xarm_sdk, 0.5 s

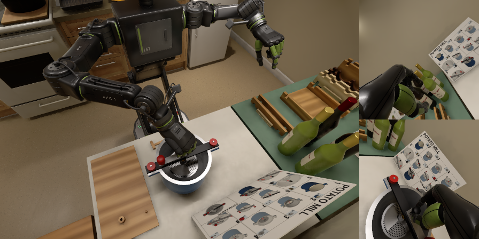R 614 -91 213, 1 0 -100, 85 52 1, 6, tips 16 33 124, 16 62 125, 7 45 63, -10 43 56, -22 42 51. L 475 324 339, 45 11 -89, -89 3 -45, 31, tips 15 -15 124, 16 -78 126, 6 -43 74, -10 -40 66, -21 -39 60. Base. Camera 849 -214 759, -53 24 -81, 41 91 0
right.set_servo_cartesian([613.6, -91.2, 213.4, 179.7, 0.2, 121.3])
right.set_gripper_position(49)
right.move_thumb(16.4, 32.7, 124.5)
right.move_index(16.0, 61.6, 125.4)
right.move_middle(6.6, 44.8, 62.9)
right.move_ring(-10.0, 42.8, 55.8)
right.move_little(-22.0, 42.1, 50.6)
left.set_servo_cartesian([474.9, 324.0, 338.6, -153.2, 6.1, -88.7])
left.set_gripper_position(276)
left.move_thumb(14.9, -14.6, 124.3)
left.move_index(15.5, -78.5, 125.5)
left.move_middle(5.8, -43.1, 73.7)
left.move_ring(-9.8, -40.4, 66.1)
left.move_little(-21.4, -38.9, 59.6)
base.move(0.0, 0.0, 0.0)

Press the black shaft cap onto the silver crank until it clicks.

right.set_servo_cartesian([613.5, -92.9, 204.7, 180.1, 0.5, 121.3])
right.set_gripper_position(0)
right.move_thumb(17.3, 41.9, 122.1)
right.move_index(17.3, 51.7, 122.4)
right.move_ring(-10.1, 43.0, 55.8)
right.move_little(-21.6, 42.1, 50.5)
left.set_servo_cartesian([475.1, 323.8, 338.8, -153.2, 6.2, -88.8])
left.set_gripper_position(278)
left.move_thumb(15.1, -15.2, 124.3)
left.move_index(15.5, -78.0, 125.5)
left.move_middle(5.7, -43.1, 73.8)
left.move_ring(-9.9, -40.6, 65.9)
left.move_little(-21.1, -39.3, 59.3)
